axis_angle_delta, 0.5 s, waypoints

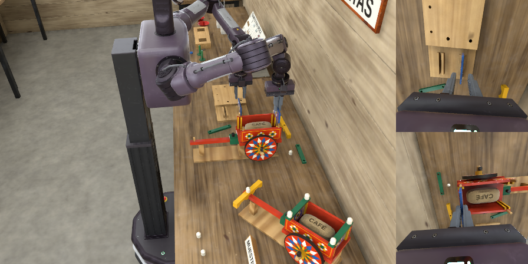R 489 -80 237, 0 0 -100, -100 1 0, 5. L 381 220 113, 0 0 -100, 100 -1 0, 28. Base. Camera 120 -1361 1153, 2 78 -62, 100 -7 -5

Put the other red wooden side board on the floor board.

right position: 0.0 0.0 -1.2; gripper: 0.0
left position: 0.0 0.0 0.0
base: 0.0 0.0 0.0
